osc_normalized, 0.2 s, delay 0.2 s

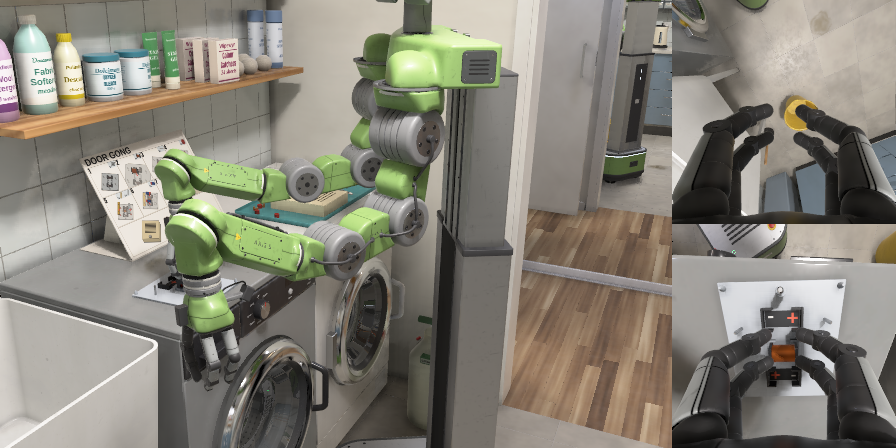R 551 -23 903, -8 4 -100, 46 89 0, 26, tips 18 -21 146, 18 21 146, -18 21 147, -18 -21 146. L 450 514 949, -5 6 -100, -55 83 8, 24, tips 18 20 147, 18 -20 147, -18 -20 146, -18 20 146. Base. Camera 321 1528 1573, -7 -94 -34, -100 7 0

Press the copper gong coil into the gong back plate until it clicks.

[-0.006, -0.002, -0.040, 0.000, 0.000, 0.000, 0.59, 0.000, 0.000, 0.000, 0.000, 0.000, 0.000, 0.000, 0.000, 0.000, 0.000, 0.000, 0.000, -0.003, 0.000, 0.002, 0.000, 0.000, 0.000, 0.63, 0.000, 0.000, 0.000, 0.000, 0.000, 0.000, 0.000, 0.000, 0.000, 0.000, 0.000, 0.000, 0.000, 0.000, 0.000]
